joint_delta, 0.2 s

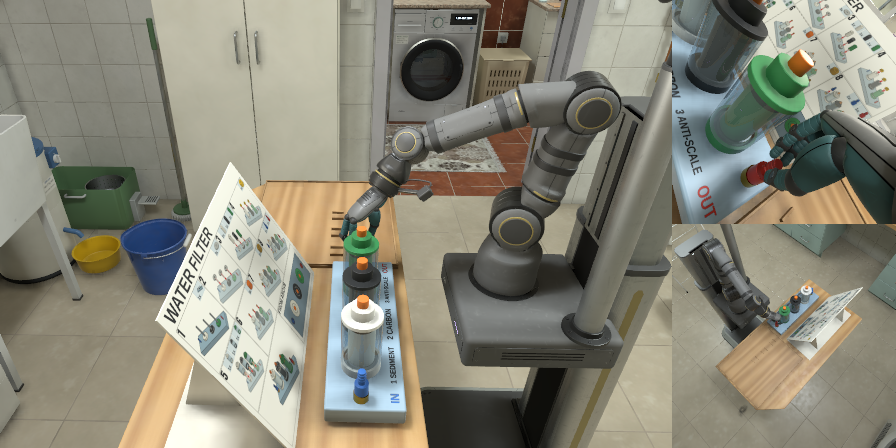R joints 17 -23 12 138 42 39 -61, 377 50 95, 1 2 -100, 89 46 2, 12, tips 12 27 105, 20 51 105, 5 53 105. Torso joints 458. Base. Camera 408 883 684, 2 -84 -55, -100 -2 0

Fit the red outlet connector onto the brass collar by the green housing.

R521456499445453591562509t500494500i500507500m500506500 B500500500
